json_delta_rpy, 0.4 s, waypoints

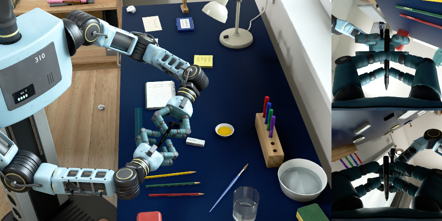R 436 203 126, -26 96 -12, -89 -19 42, 22, tips 19 -19 109, 19 19 109, -19 19 109, -19 -19 109. L 449 197 149, 21 -92 -34, 83 35 -43, 0, tips 19 6 108, 19 -7 108, -19 -10 110, -19 10 109. Camera 1162 -536 1150, -52 54 -66, 74 67 -4

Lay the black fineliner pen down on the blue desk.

{"right": {"position": {"x": -0.9, "y": 3.2, "z": -0.2}, "rotation": {"roll": 0.0, "pitch": 0.0, "yaw": -0.1}, "thumb": {"thumb_x": 0.0, "thumb_y": -0.1, "thumb_z": -0.3}, "index": {"index_x": 0.0, "index_y": 0.1, "index_z": 0.1}, "middle": {"middle_x": 0.0, "middle_y": 0.1, "middle_z": 0.1}, "ring": {"ring_x": 0.0, "ring_y": -0.1, "ring_z": 0.1}}, "left": {"position": {"x": 1.5, "y": -1.3, "z": -0.1}, "rotation": {"roll": -0.5, "pitch": -0.1, "yaw": 0.2}, "thumb": {"thumb_x": 0.0, "thumb_y": -1.3, "thumb_z": -0.6}, "index": {"index_x": 0.0, "index_y": 2.0, "index_z": -1.0}, "middle": {"middle_x": 0.0, "middle_y": 3.8, "middle_z": -2.4}, "ring": {"ring_x": 0.0, "ring_y": -3.8, "ring_z": -2.4}}}
